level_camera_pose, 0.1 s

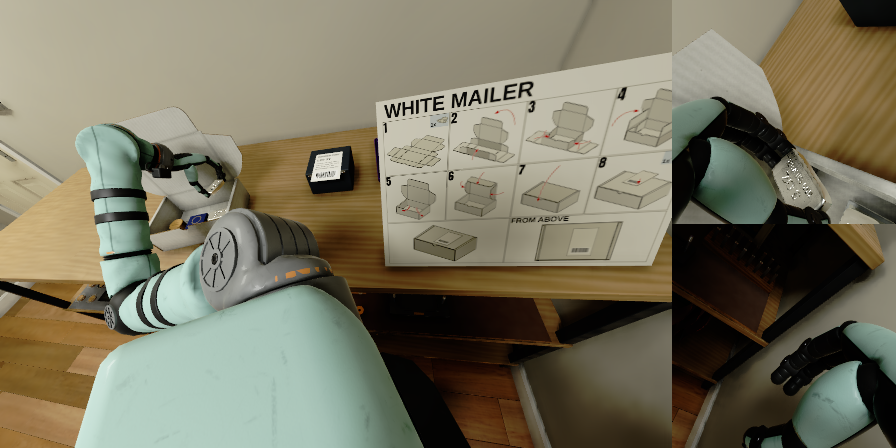R 305 470 -185, -5 100 -2, 39 3 92, 37, tips 13 14 105, 18 64 106, 4 64 105. L -388 310 445, 1 100 0, -37 1 -93, 45, tips 14 -9 105, 18 -66 105, 3 -66 105. Base. Head 69 46. Camera 1277, -16 76 63, 98 21 0
R576617204495600498539503592037t500500500i500500500m500500500 L403578361501600500463501407045t500500500i500500500m500500500 B500500500 E500500

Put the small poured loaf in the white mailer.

Rt500501500i501501499 L387579358501600501489501401030t501472494i499519496m500510498
